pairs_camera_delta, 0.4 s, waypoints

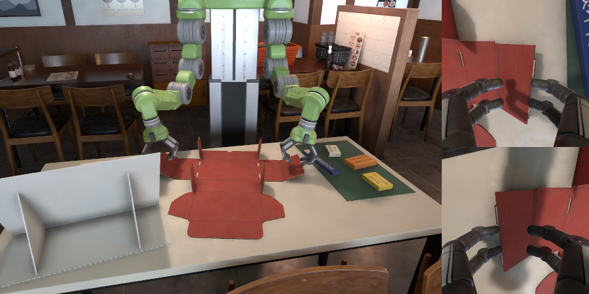R -224 50 1241, 20 89 42, 98 -16 -14, 40, tips 18 -30 131, 18 26 131, -18 26 131, -18 -29 131. L 284 57 1216, -19 88 43, 98 19 3, 40, tips 18 30 132, 18 -26 131, -18 -26 131, -18 30 132. Base. Camera 622, -1 -90 -44

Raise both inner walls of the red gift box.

R: position x=+36 y=-23 z=-13 rotation rx=+0.0 ry=+0.2 rz=-0.4 grip=-9 thumb thumb_x=+0 thumb_y=+10 thumb_z=-3 index index_x=+0 index_y=+0 index_z=+0 middle middle_x=+0 middle_y=+0 middle_z=+0 ring ring_x=+0 ring_y=+6 ring_z=-2 | L: position x=-36 y=-25 z=-9 rotation rx=+0.7 ry=-0.3 rz=+0.5 grip=-9 thumb thumb_x=+0 thumb_y=-10 thumb_z=-3 index index_x=+0 index_y=-1 index_z=+0 middle middle_x=+0 middle_y=-1 middle_z=+0 ring ring_x=+0 ring_y=-9 ring_z=-3 | base forward=+0 left=+1 turn_left=+0.0
